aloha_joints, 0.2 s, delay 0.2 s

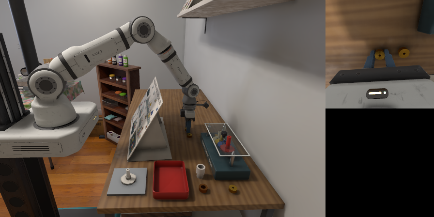R joints -20 58 86 1 36 20, 632 208 814, 0 1 -100, -2 -100 -1, 26. Torso joints 568. Base. Camera 459 -706 1324, 4 92 -39, 100 -4 1
[-0.346, 1.020, 1.493, 0.011, 0.628, 0.357, 0.24, 0.568, 0.000, 0.000, 0.000]

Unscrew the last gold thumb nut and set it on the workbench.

[-0.348, 1.027, 1.484, 0.002, 0.637, 0.367, 0.38, 0.568, 0.000, 0.000, 0.000]
